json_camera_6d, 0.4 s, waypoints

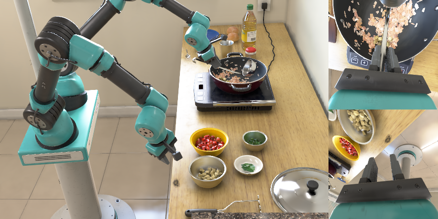R 13 162 1415, 31 63 71, -63 70 -34, 32. L 252 -221 1927, 58 62 53, 1 65 -76, 15. Camera 1098, -8 -83 -55
{"right": {"position": [0.013, 0.162, 1.415], "rotation": [0.710, 0.342, -0.615, -0.631, 0.697, -0.341], "gripper": 0.032}, "left": {"position": [0.252, -0.221, 1.927], "rotation": [0.813, -0.447, -0.372, 0.008, 0.649, -0.761], "gripper": 0.015}}

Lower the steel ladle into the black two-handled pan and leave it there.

{"right": {"position": [0.013, 0.162, 1.415], "rotation": [0.710, 0.342, -0.615, -0.631, 0.697, -0.341], "gripper": 0.032}, "left": {"position": [0.267, -0.197, 1.945], "rotation": [0.830, -0.455, -0.323, 0.019, 0.601, -0.799], "gripper": 0.000}}
